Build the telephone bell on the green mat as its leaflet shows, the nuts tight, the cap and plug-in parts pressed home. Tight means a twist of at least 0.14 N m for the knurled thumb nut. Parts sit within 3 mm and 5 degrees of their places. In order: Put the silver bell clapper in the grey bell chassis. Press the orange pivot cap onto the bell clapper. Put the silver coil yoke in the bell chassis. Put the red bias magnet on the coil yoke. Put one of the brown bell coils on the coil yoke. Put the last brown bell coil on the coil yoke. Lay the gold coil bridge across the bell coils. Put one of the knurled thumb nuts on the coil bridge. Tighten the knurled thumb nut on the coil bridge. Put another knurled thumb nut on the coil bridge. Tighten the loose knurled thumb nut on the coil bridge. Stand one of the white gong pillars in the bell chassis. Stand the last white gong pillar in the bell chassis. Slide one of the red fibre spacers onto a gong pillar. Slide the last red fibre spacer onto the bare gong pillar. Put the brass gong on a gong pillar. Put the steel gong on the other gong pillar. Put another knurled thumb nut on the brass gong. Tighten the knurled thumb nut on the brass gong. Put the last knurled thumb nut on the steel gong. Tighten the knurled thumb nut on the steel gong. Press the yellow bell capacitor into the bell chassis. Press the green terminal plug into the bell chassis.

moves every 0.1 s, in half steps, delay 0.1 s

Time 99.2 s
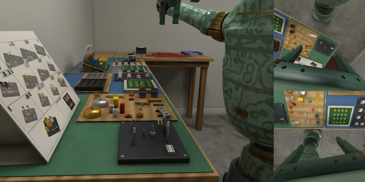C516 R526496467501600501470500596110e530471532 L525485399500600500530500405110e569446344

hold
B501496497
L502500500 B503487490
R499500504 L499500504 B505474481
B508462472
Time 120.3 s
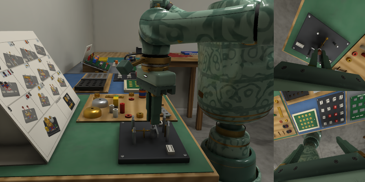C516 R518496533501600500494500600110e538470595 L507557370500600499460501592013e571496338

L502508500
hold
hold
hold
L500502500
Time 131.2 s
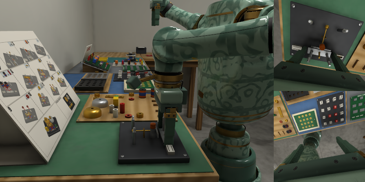C516 R518496533501600500494500600110e539470595 L514566370500600500494500600083e577499337

L500438500
L497432505500504500500
L488448518500510500500
L477468538500520498460
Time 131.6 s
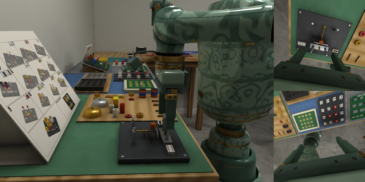C516 R518496533501600500494500600110e538470595 L514554371500600500495500600083e578497337

L460486560500534498460
L446496578500544500460
L442500589500548500481
L440500591500550500500e405490540
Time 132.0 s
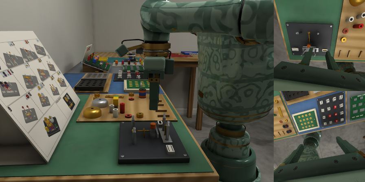C516 R518496533501600500494500600110e538470595 L506550383501600499518500598037e564495340

L440500591502550502500e406490550
L440504589502550502500e415492553
L444516587500548502500
L452524575500542502500
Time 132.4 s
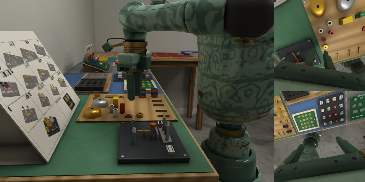C516 R518496533501600501494500600110e538470595 L491551405501600499557500582028e539494355

L465530553502530502500
L480528531502516500500
L492518513500508500500
L497508505
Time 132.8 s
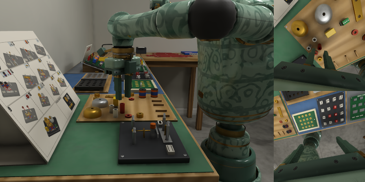C516 R518496533501600500494500600110e538470595 L485556415501600500572500570028e532495361

hold
hold
hold
hold
L502512500
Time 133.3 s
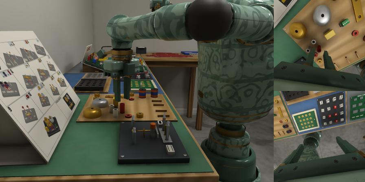C516 R518496533501600500494500600110e538470595 L484557415501600499572500569028e531496362

L502526500
L502526498
L500520500
L500510500500500502500
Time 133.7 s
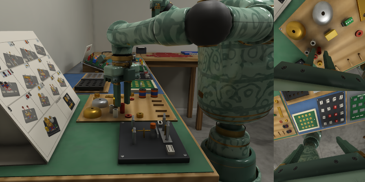C516 R518496533501600500494500600110e538470595 L485562415501600499572500569028e531498362

hold
hold
L502500500500500500472
hold
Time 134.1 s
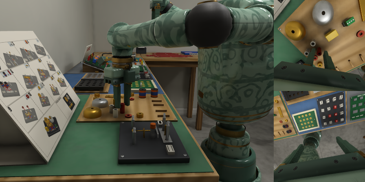C516 R518496533501600500494500600110e538470595 L485563415500600499572500569015e532499361

hold
hold
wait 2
L502486498
L507470493
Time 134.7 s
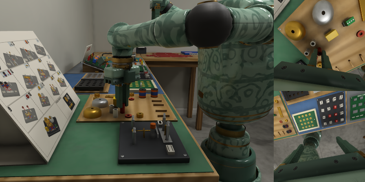C516 R518496533501600500494500600110e538470595 L485562415500600499572500569015e532498361

L517452477
L528440458
L540436440
L548440428
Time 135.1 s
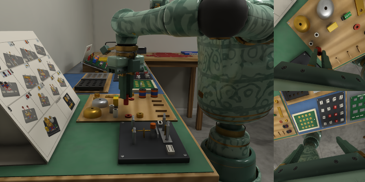C516 R518496533501600500494500600110e538470595 L490550407499600500572501569015e540492354

L552458424
L554478422
L554492422
L554498422
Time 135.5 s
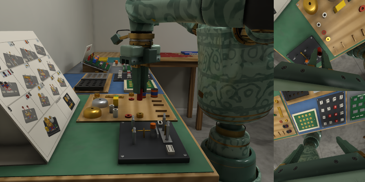C516 R518496533501600500494500600110e539471595 L501544390500600500572500569015e557491344

L552500422
L550504424
L543516435
L535528451
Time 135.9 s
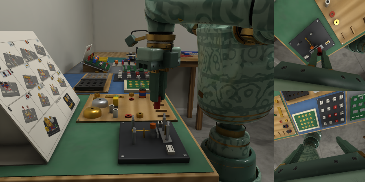C516 R518496533501600500494500600110e539470595 L511545376500600500572500569015e570493339

L520528471
L508522487500502500500
L503512495
L502504500
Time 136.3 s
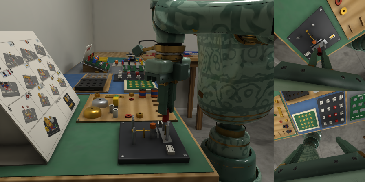C516 R518496533501600500494500600110e539470595 L514551370500600500573500568015e578495337

hold
L500500500
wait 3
L502502502
L502506502
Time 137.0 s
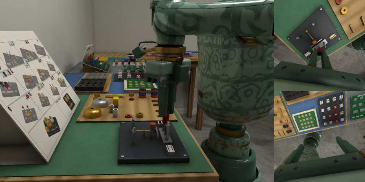C516 R518496533501600500494500600110e538470595 L514551370500600500573500568015e579496337

L502508500
L502508500
L502510500
L500510500
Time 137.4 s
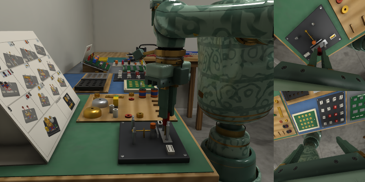C516 R518496533501600500494500600110e538470595 L515553370500600500573500568015e579496337

hold
hold
hold
L502506500
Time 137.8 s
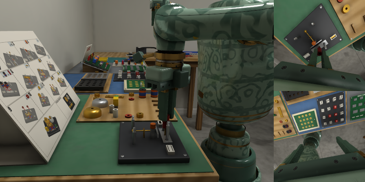C516 R518496533501600500494500600110e538470595 L515554370500600500573500568015e579496337

L502512500
L500518500
L500518500
L500516502
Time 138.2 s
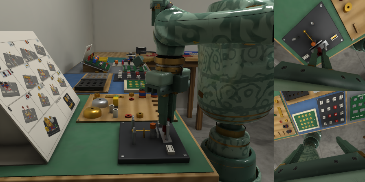C516 R518496533501600500494500600110e538470595 L515558370500600500573500568015e578497337

L502512502
L502506500
hold
hold
L500500500500498498510
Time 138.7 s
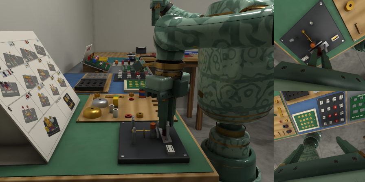C516 R518496533501600500494500600110e538470595 L515560370500600500573500568015e578497337

L500500500500498498508
L500500500500500500500
hold
L502492500
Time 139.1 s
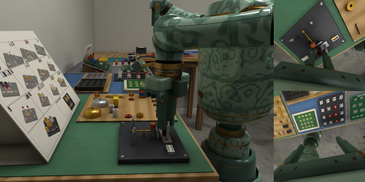C516 R518496533501600500494500600110e538470595 L515560370501600500573499569023e578497337

L502476500
L501460504
L498450514
L495458535
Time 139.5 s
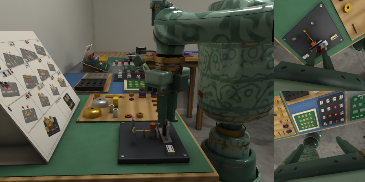C516 R518496533501600500494500600110e538470595 L515555371500600500573500569023e578496337

L492476560
L489492580500500500519
L487498595e426486521
L486500599e421484525
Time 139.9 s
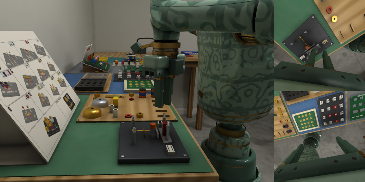C516 R518496533501600500494500600110e538470595 L513549385500600500573500569040e566494340

L486500601
L488500601
L486498601
L486498599
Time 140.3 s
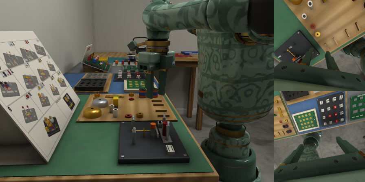C516 R518496533501600501494500600110e538470595 L510549407500600499573500569042e547492349

L486500601
L486500601
L486500601
L486498599
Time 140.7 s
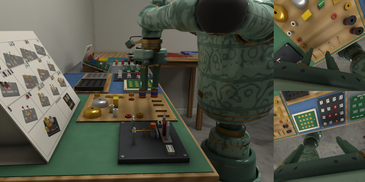C516 R518496533501600501494500600110e538470595 L507549426500600499573500569042e534492359

L486498599
L487508597
L487526593
L488534574
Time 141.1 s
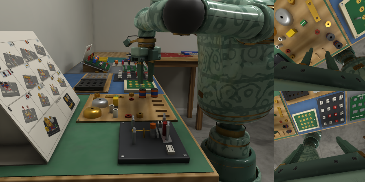C516 R518496533501600500494500600110e538470595 L504551450500600499573500569042e518494382

L493532549
L495522525
L497512510
L499506504
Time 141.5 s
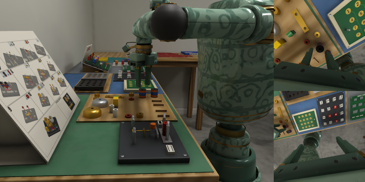C516 R518496533501600500494500600110e538470595 L502557459500600499573500569042e515498389

L500502502
hold
hold
L500512498
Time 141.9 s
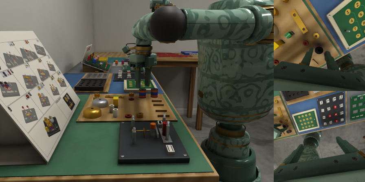C516 R518496533501600500494500600110e538470595 L502557460500600500573500569042e515498389

L500522498500498500500
L500524500
L502518500
L502510500
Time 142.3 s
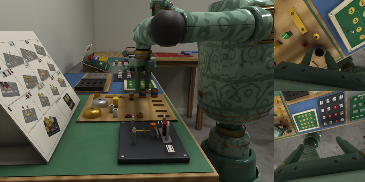C516 R518496533501600500494500600110e538470595 L502562460500600500572500569042e515500389

hold
hold
L500498500500500500483
hold
hold
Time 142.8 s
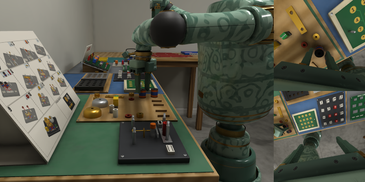C516 R518496533501600500494500600110e538470595 L502562460500600500572500569029e515501389

hold
hold
L502500500500500502495
hold
hold
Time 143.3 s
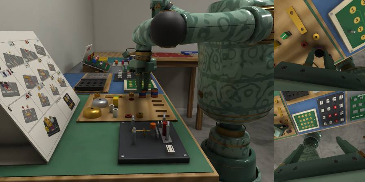C516 R518496533501600500494500600110e538470595 L502562460499600500572501569029e515501389

hold
hold
L502486500
L501472496
L503452479500502500500
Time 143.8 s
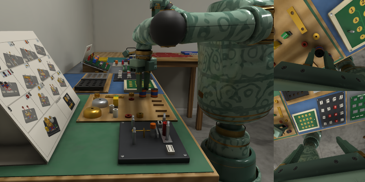C516 R518496533501600500494500600110e538470595 L502560459499600500572501569029e515499389

L507438461
L509434438500504500500
L511438422500504498500
L514454411498504498500
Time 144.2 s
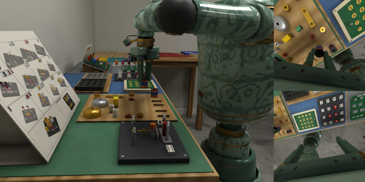C516 R518496533501600500494500600110e538470595 L504546447499600500574500568029e521491377

L513474409498506498500
L513490407
L513496407500504500500
L513498407500506500500
